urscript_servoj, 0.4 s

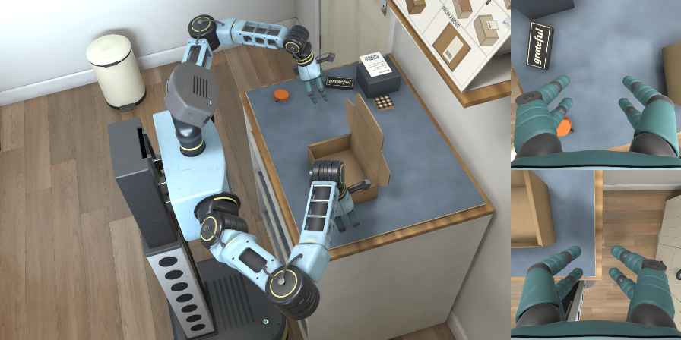R joints 133 67 -113 131 -77 87 -29, 392 -224 162, 21 0 -98, 0 -100 0, 39, tips 18 -27 131, 19 28 131, -19 28 131, -19 -28 131. L joints 117 70 -109 110 -86 77 -66, 501 302 126, 29 -9 -95, -25 -97 1, 71, tips 18 44 131, 19 -43 131, -19 -44 131, -19 43 131. Torso joints 622. Base. Camera 70 -973 1422, 9 61 -78, 96 -26 -10
servoj([2.3171, 1.1644, -1.9637, 2.2814, -1.3503, 1.5147, -0.5033]) # right
rq_move(166) # right
set_thumb([0.018, -0.027, 0.131]) # right
set_index([0.019, 0.028, 0.131]) # right
set_middle([-0.019, 0.028, 0.131]) # right
set_ring([-0.019, -0.028, 0.131]) # right
servoj([2.0446, 1.2280, -1.9069, 1.9119, -1.5007, 1.3379, -1.1539]) # left
rq_move(92) # left
set_thumb([0.018, 0.044, 0.131]) # left
set_index([0.019, -0.043, 0.131]) # left
set_middle([-0.019, -0.044, 0.131]) # left
set_ring([-0.019, 0.043, 0.131]) # left
set_torso([0.622])
set_base([0.000, 0.000, 0.0000])

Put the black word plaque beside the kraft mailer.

rq_move(164) # right
servoj([1.8665, 1.0784, -1.9173, 1.3355, -1.3087, 1.1044, -1.8397]) # left
rq_move(91) # left
set_index([0.019, -0.044, 0.131]) # left
set_ring([-0.019, 0.044, 0.131]) # left
set_base([0.000, 0.000, 0.0002])
